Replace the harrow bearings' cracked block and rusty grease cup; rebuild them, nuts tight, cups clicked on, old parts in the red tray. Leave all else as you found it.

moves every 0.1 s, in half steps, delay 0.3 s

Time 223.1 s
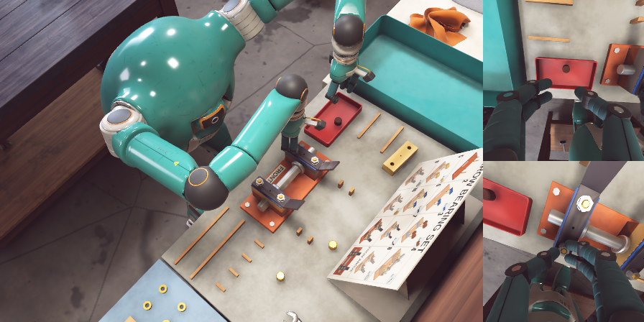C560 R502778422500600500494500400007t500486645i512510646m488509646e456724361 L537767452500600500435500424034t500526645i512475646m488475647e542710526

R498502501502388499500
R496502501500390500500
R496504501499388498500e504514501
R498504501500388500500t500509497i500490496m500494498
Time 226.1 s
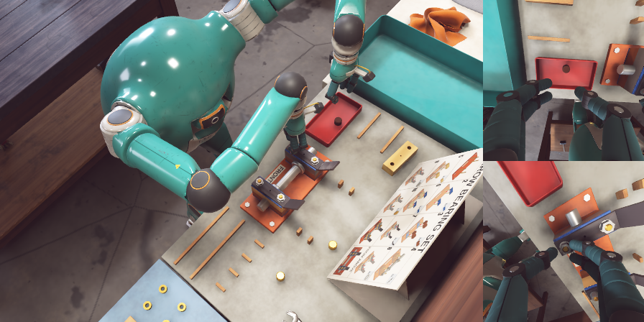C560 R501776422500600500518500402018t500482645i512517647m488517646e455723362 L537767452500600500435500424034t500526645i512475646m488475647e542711526

R502500499501620502500e494472508
R501500497501620502500
R499498498501620502500
R500500500501620502500
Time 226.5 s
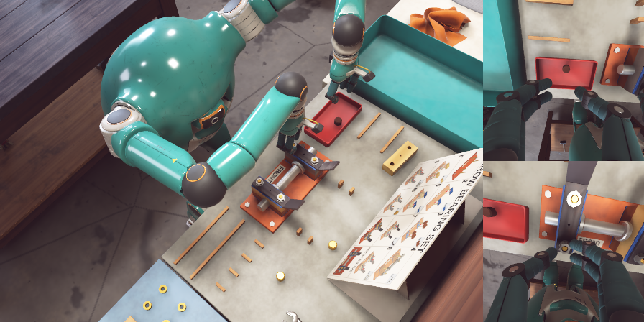C560 R501776422500600500436500423019t500481645i512517647m488517646e454718363 L537767452500600500435500424034t500526645i512475646m488475647e542711526

R502498499501618502500
R501498497501620502500e491468509
R499500498501620502500
R500500500501618502500
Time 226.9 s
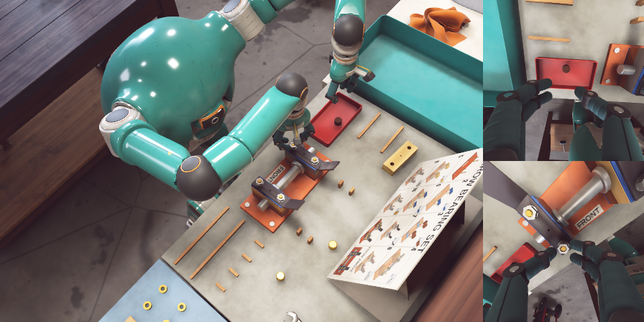C560 R502776422500600500400500503020t500481646i512517647m488517646e453713364 L537767452500600500435500424034t500526645i512475646m488475647e542711526

R500500500501618502500
R500502500501612502500
R498508501501600502500e492472515
R500506500500560500500
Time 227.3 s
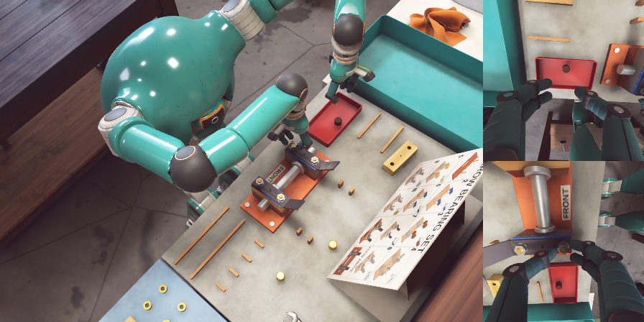C560 R502776422500600501439500579020t500481646i512517647m488517646e451706366 L537767452500600500435500424034t500526645i512475646m488475647e542710526

R500502500500522500500
hold
hold
R501502497t500505500i500495500m500497501
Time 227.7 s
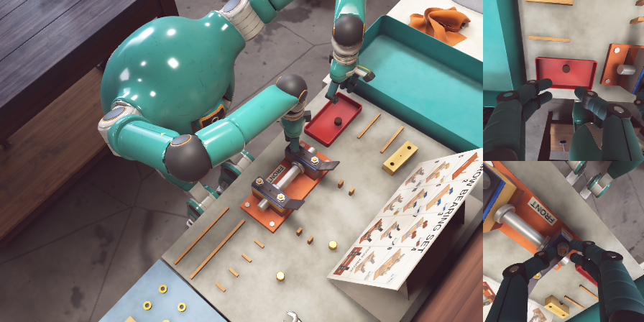C560 R501777422500600500493500600020t500481646i512517647m488517646e450702368 L537767452500600500435500424034t500526645i512475646m488475647e542710526

R501504497t500506500m500496501
R501504497t500506500i500494500
Rt500501500i500494500m500494500
Rt500500499i500499499m500494499
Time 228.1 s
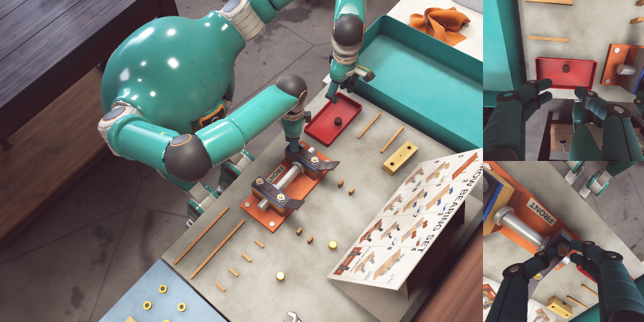C560 R501778421500600500493500600016t500483646i512516647m488516647e450703368 L537767452500600500435500424034t500526645i512475646m488475647e542710526

R500500500500492500500m500494499
R502500499500454500500t500504499i500497499m500498499
R502500499499414498500t500508497i500494498m500497498
R500500500499394498500t500511496i500491497m500494497
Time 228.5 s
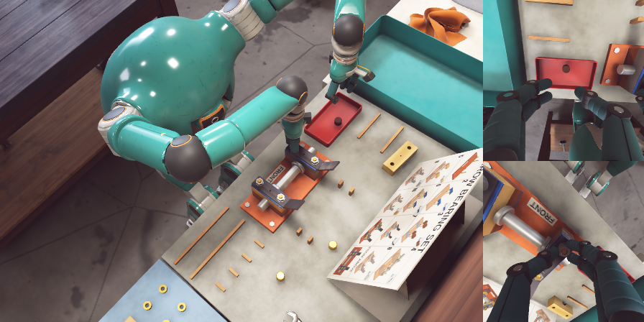C560 R502778421500600500492500600011t500484646i512513647m488511647e450703368 L537767452500600500435500424034t500526645i512475646m488475647e542710526

R500500500499388498500t500511496i500490497m500493497
R500500500497390499500t500511496m500492497
R498500501499390498500m500491497e506520494
R498502501499388498500
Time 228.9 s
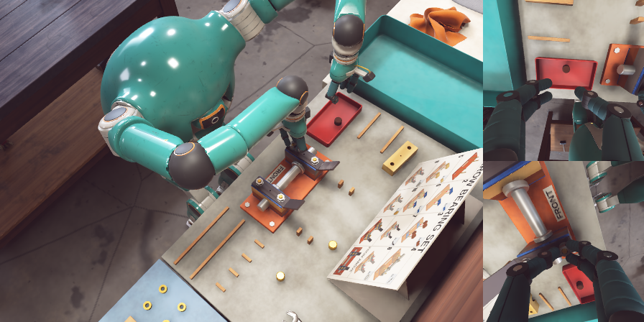C560 R502778421500600501435500576008t500486645i512511646m488510646e452709365 L537767452500600500435500424034t500526645i512475646m488475647e542711526

R498500501499390498500m500492497
R500502500499390498500
R500502500499390498500
R498502501499390498500e508520497
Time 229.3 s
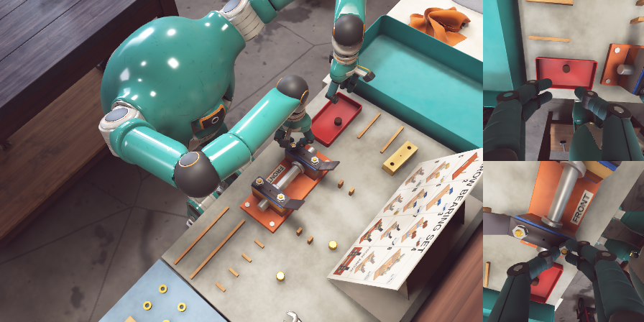C560 R502778422500600500400500503007t500486646i512510647m488509646e453714363 L537767452500600500435500424034t500526645i512475646m488475647e542711526

R498502501500390500500
R498502501500388500500
R497502499499388498500
R497502499499390498500
